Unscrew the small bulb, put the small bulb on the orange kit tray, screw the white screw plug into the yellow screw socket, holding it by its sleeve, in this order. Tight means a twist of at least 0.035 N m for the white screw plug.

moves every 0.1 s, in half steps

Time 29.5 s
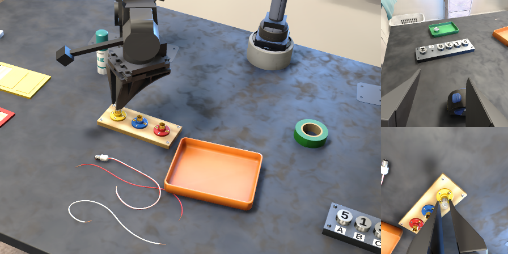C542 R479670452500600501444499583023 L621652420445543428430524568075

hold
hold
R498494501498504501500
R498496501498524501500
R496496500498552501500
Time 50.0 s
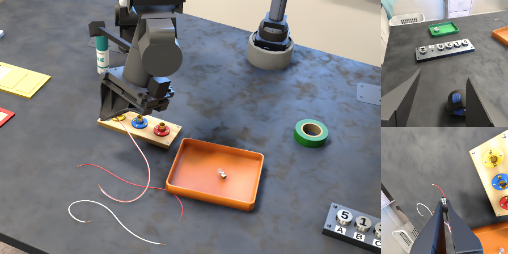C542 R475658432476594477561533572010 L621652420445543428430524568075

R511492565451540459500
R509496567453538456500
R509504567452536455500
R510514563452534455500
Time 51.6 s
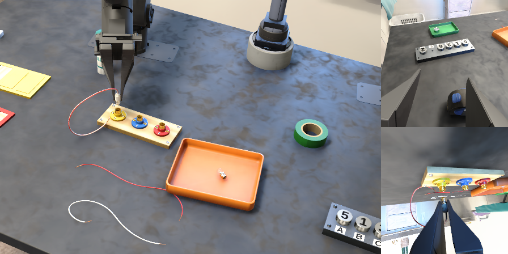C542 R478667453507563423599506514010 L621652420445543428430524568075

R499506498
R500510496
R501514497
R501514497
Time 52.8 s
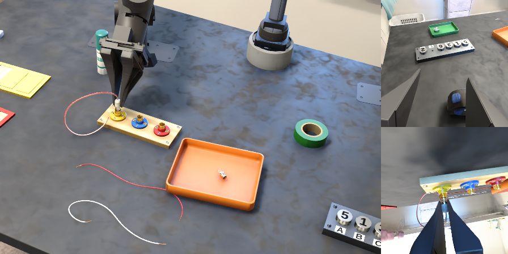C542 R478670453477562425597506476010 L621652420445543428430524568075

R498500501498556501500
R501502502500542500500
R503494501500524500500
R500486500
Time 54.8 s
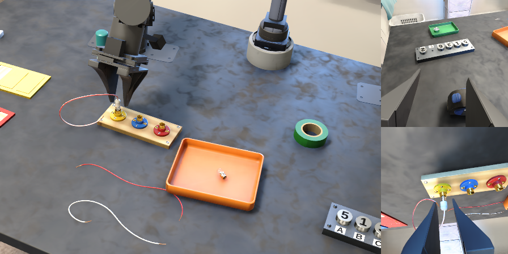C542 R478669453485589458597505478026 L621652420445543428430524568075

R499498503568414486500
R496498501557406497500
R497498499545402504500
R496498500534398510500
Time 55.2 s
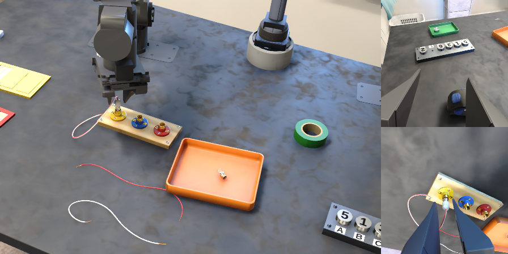C542 R478668454502599490591502542026 L621652420445543428430524568075

R499500496524392512500
R502500493514390509500
R502500493507388506500
R502500495503390503500
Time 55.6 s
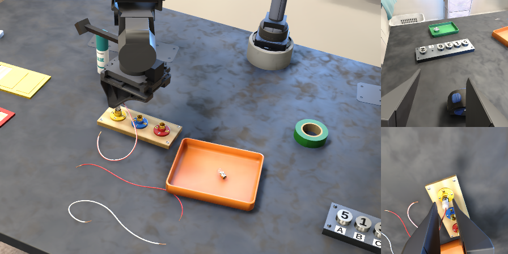C542 R478668453499600500537500593026 L621652420445543428430524568075

R504500499503388501500
R503498497500390500500
R502498499500394500497
R503500501500410500500
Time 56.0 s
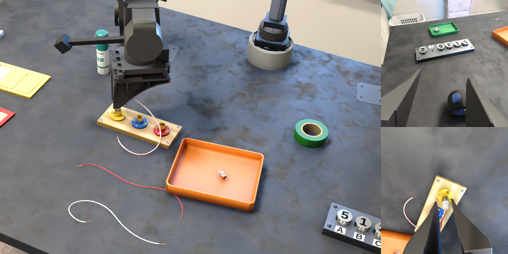C542 R478668452500600500465500594023 L621652420445543428430524568075

R504500500502434499497
R501500504502464499500
R500500504500486500497
hold
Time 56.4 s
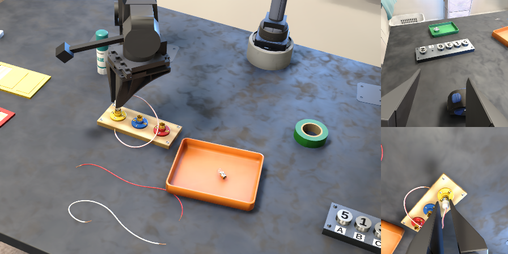C542 R479668452500600500445500583017 L621652420445543428430524568075

R499500503500500500497
hold
R501500502500500500497
hold
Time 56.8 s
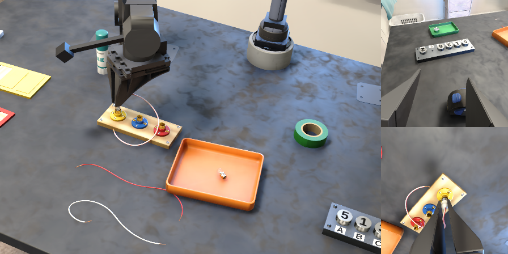C542 R479669452499600500445500583011 L621652420445543428430524568075

R498500501499500498497
hold
hold
hold
R498500501500524500500
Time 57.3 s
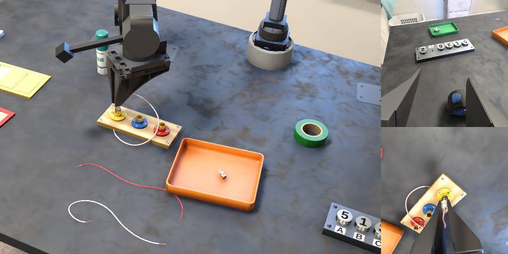C542 R479669452500600500445500584010 L621652420445543428430524568075

R498502501500552500500
R496502501500588500500
R494502502500612500500
R495502504500626500500
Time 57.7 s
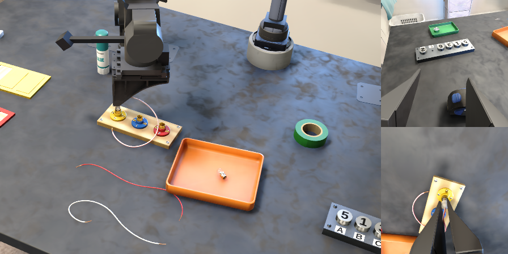C542 R478669452500600500494500600010 L621652420445543428430524568075

R498502505500626500500
R500502506500628500500
R500502506500630500500
R501502504500628500500
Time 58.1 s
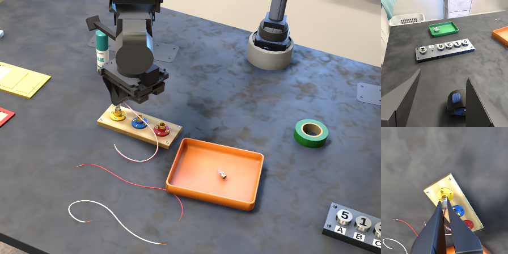C542 R478668453499600500573501569010 L621652420445543428430524568075

R503502503502628499500
R503504503502628499500
R503504503500628500500
R506504504500628500500
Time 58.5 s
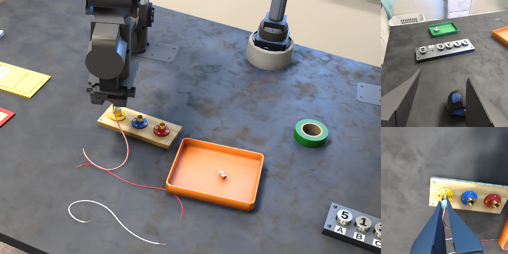C542 R478668454499600500599501489010 L621652420445543428430524568075

R506504504500626500500
R505504502502628499500
R507504502502628499500
R506504500500628500500
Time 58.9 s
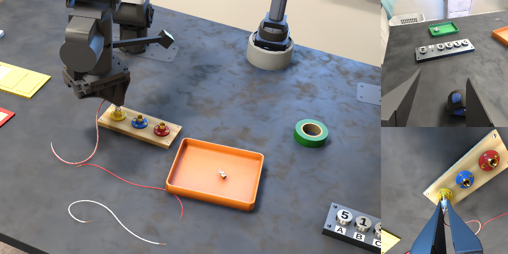C542 R479668454500600501556501417010 L621652420445543428430524568075

R506504498500630500500
R506504498500628500500
R503504497500624500500
R501504497500600500500
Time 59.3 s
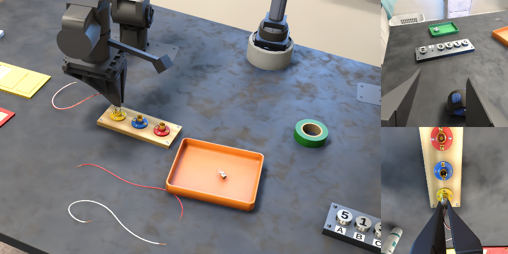C542 R480669454500600502472501404010 L621652420445543428430524568075

R499504498500572500500
R499504498499542503500
R498504501499522503515
hold
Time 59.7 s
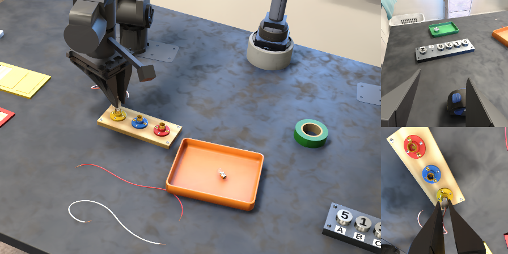C542 R480669454500600501441501419024 L621652420445543428430524568075

R499502498500504500500
hold
R499500496498500501500
R499500496498480501500
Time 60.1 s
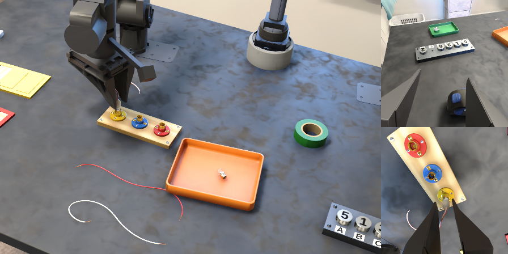C542 R480669454501600502441502419025 L621652420445543428430524568075

R499500498498452501500
R497498499500418500500
R496498500500390500500
R495500498499376498500
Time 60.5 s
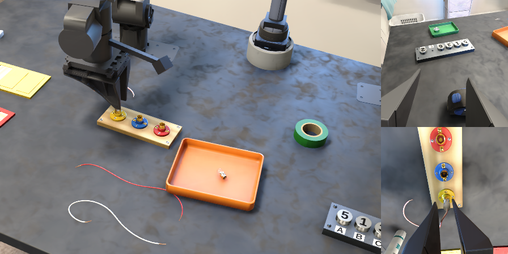C542 R480669454500600502477502403025 L621652420445543428430524568075

R494500500499374498500
R491500499498372501500
R492500497498372501500
R494500496500370500500
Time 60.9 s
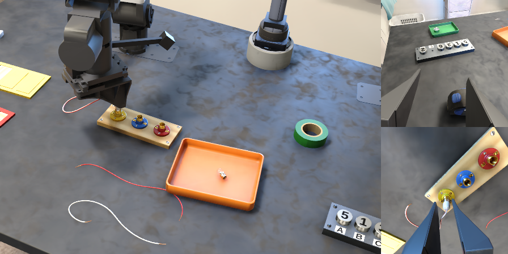C542 R479669455499600501560501420025 L621652420445543428430524568075

R496500495500372500500
R495500493499372498500
R495500493500372500500
R495500493500372500500
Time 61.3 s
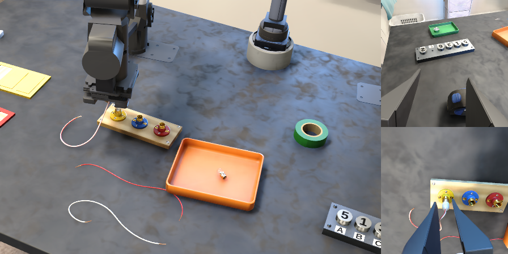C542 R478669454499600501600501505025 L621652420445543428430524568075

R500500494500372500500
R500500496500372500500
R500500496499374498500
R502498493499372498500
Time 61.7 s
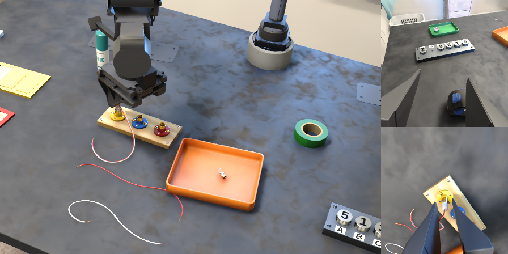C542 R478669453499600501559500581025 L621652420445543428430524568075

R502498493499374498500
R504500494499374498500
R505500496499376498497
R507500497499396498500
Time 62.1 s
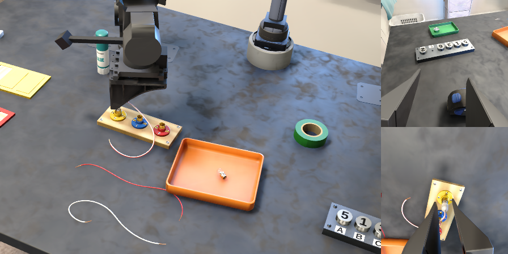C542 R478669452499600500478500598022 L621652420445543428430524568075

R508500499499422498497
R507502502500456500500
R503502503500482500497
hold
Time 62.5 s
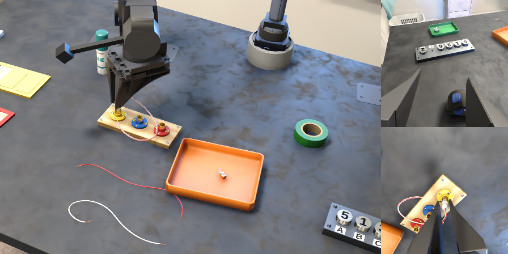C542 R478669452499600500445499584016 L621652420445543428430524568075

R503500501501498497497
hold
R500500500500500500497
hold
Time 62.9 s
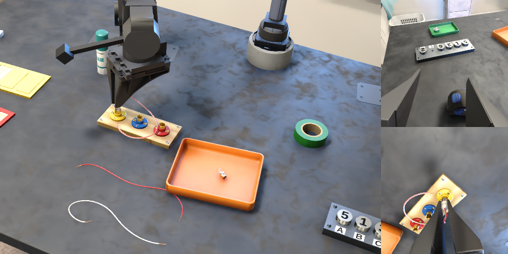C542 R479669452499600500444499583010 L621652420445543428430524568075

R500498500499500498497
hold
hold
R500500500
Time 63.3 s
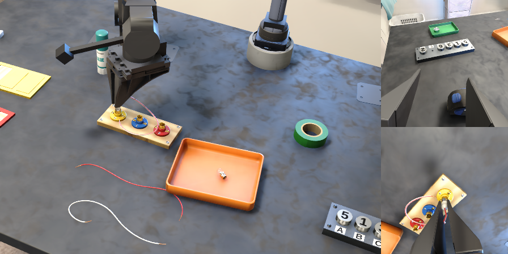C542 R479669452500600500444500583010 L621652420445543428430524568075

hold
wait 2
R500500500500524500500
R498498501500554500500
R496500501500590500500
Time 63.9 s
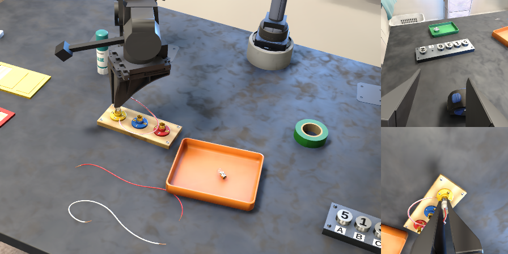C542 R479669452499600501458499591010 L621652420445543428430524568075

R496500501498612501500
R495500504498626501500
R498500505500626500500
R500500504500628500500
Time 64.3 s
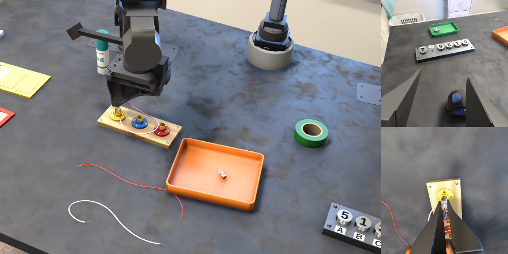C542 R478669453499600500536500593010 L621652420445543428430524568075

R500500504500628500500
R501500504498628501500
R503500503498630501500
R503500503500630500500
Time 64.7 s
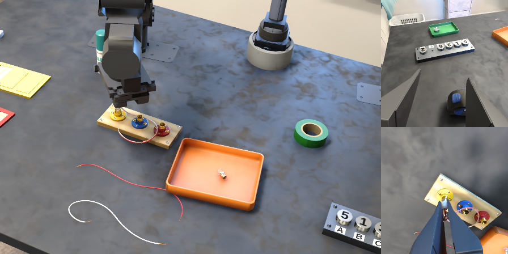C542 R478669454499600500595501532010 L621652420445543428430524568075

R505502502500628500500
R504502500500628500500
R505502502500628500500
R505502502500630500500
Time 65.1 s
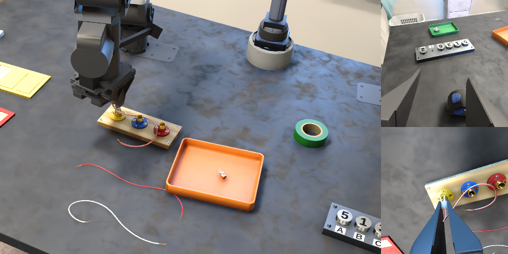C542 R478669454499600501585501447010 L621652420445543428430524568075

R507502502500626500500
R506502500500628500500
R504502499501626502500
R504502499500628500500
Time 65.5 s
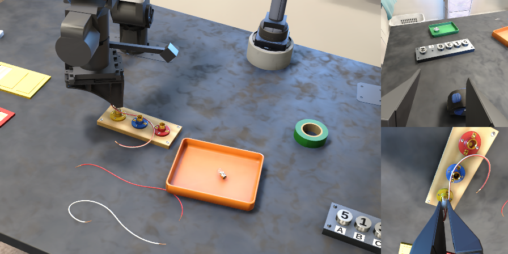C542 R479669454499600502514502401010 L621652420445543428430524568075

R503502497500622500500
R501502497500602500500
R497502499499572503500
R497502499499542503500
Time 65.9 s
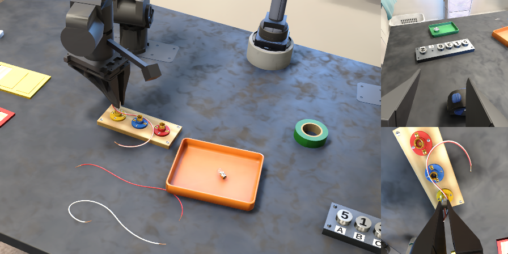C542 R480669453501600501448502415010 L621652420445543428430524568075

R498500501500522500515
R498500501
hold
hold
R498500501499500503500
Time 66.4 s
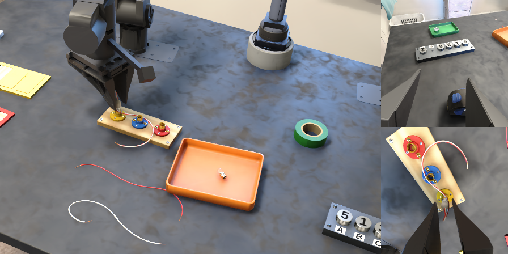C542 R480669453501600501441502419025 L621652420445543428430524568075

R498500501501480502500
R499500503500452500500
R501500502500416500500
R496500501500390500500
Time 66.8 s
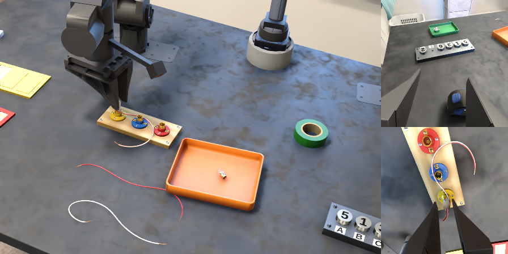C542 R480669454500600502460502408025 L621652420445543428430524568075

R494500500499378498500
R493500498499374498500
R491500499498372501500
R492500497498372501500
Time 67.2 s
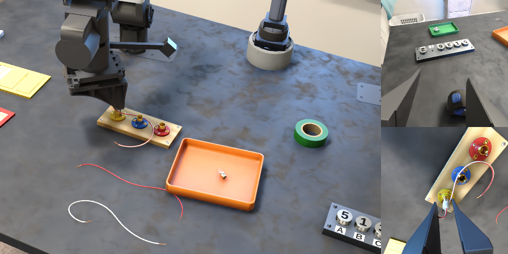C542 R479669454500600501551501414025 L621652420445543428430524568075

R495500498500374500500
R496500495500374500500
R495500493500374500500
R495500493500372500500
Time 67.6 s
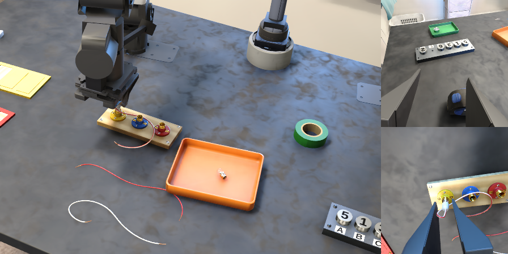C542 R478669454499600501599501483025 L621652420445543428430524568075

R497500493500372500500
R498500494500372500500
R498500494500372500500
R498500494500374500500
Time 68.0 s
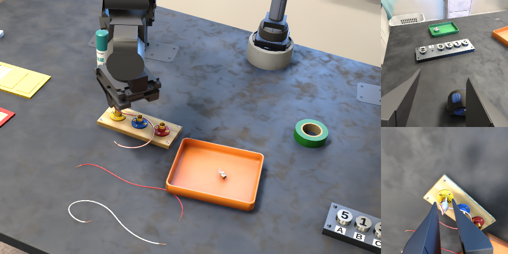C542 R478669453499600501576500565025 L621652420445543428430524568075

R500498494500372500500
R500498496500374500500
R504498494499372498500
R505500496499378498497
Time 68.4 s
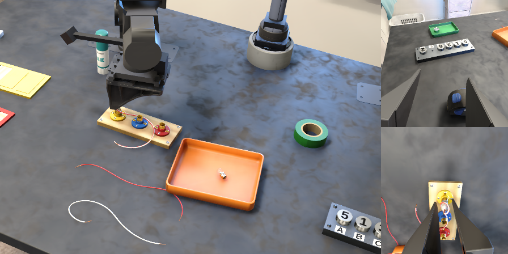C542 R478669452499600501499499600025 L621652420445543428430524568075

R506500498499396498500
R506500500499422498497
R504500500499456498497
R503500501500482500497
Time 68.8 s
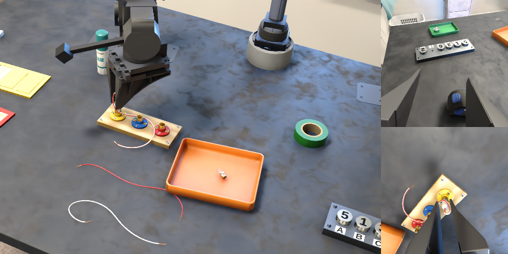C542 R479669452500600500446500584019 L621652420445543428430524568075

R500500500500496500497
R500500500499500498497
R503500501499500498497
R503500501500500500497
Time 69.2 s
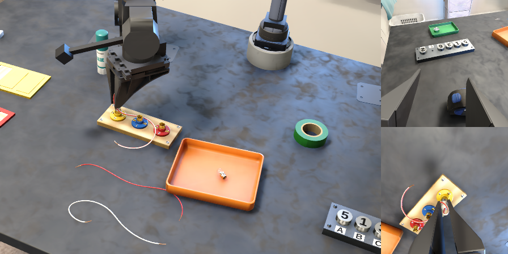C542 R479669452500600500445500583013 L621652420445543428430524567075

R500500500500500500497
R500500500499500498497
hold
hold
R501500502500500500500
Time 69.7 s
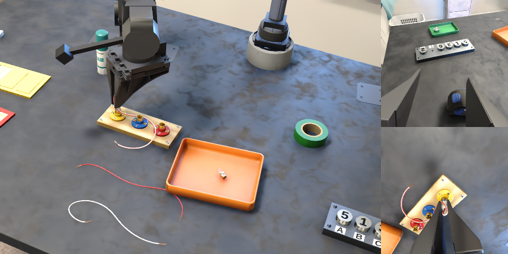C542 R479669452499600500445500583010 L621652420445543428430524568075

hold
hold
R500500500499526498500
R498502501500552500500
R494502502500586500500
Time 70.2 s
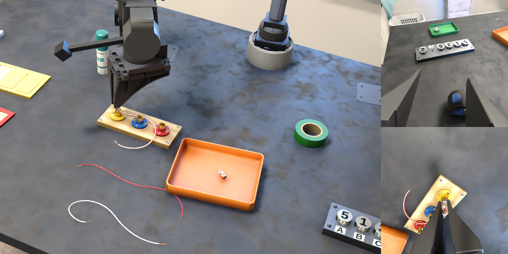C542 R478669452500600500458500591010 L621652420445543428430524568075

R495502504500612500500
R497502503501624502500
R500502504501626502500
R501502504500628500500
